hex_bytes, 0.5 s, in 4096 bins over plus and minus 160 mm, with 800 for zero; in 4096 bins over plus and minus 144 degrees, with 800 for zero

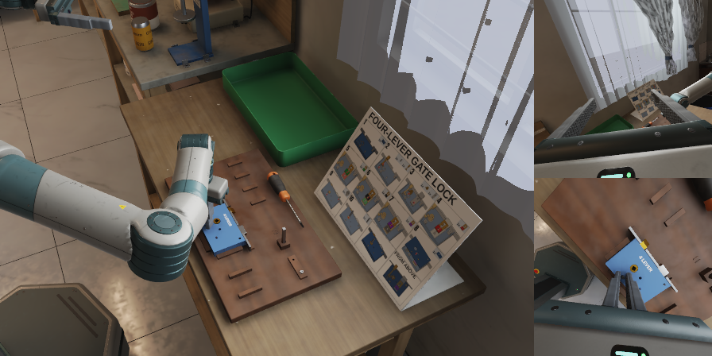R -165 1068 862, -1 100 0, 93 1 -37, 13. L -357 613 1145, 99 7 -14, -15 12 -98, 128. Base. Camera 1125, 0 72 69, 100 0 0

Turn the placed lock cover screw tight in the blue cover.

7FC8048047FB8037F8E60800800800800800800000800800800
